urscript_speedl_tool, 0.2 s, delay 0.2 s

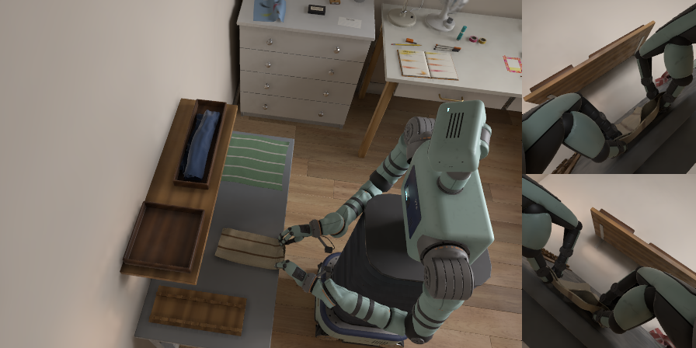R 121 1285 565, -71 68 -20, -69 -72 0, 0, tips 14 27 104, 20 37 104, 6 39 106. L 108 1285 483, -59 68 44, 65 72 -25, 1, tips 13 -21 105, 17 -33 102, 3 -35 104. Base. Camera 2111, 3 83 55, 100 -4 0

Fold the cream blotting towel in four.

speedl(in_tool([0.001, -0.001, -0.003, 0.00, 0.00, 0.00]), a=5) # right
rq_move(255) # right
set_thumb([0.000, 0.000, 0.000]) # right
set_index([0.000, 0.000, 0.000]) # right
set_middle([0.000, 0.000, 0.000]) # right
speedl(in_tool([-0.001, 0.001, -0.002, 0.00, 0.00, 0.00]), a=5) # left
rq_move(255) # left
set_thumb([0.000, 0.000, 0.000]) # left
set_index([0.000, 0.000, 0.000]) # left
set_middle([0.000, 0.000, 0.000]) # left
set_base([0.000, 0.000, 0.00])
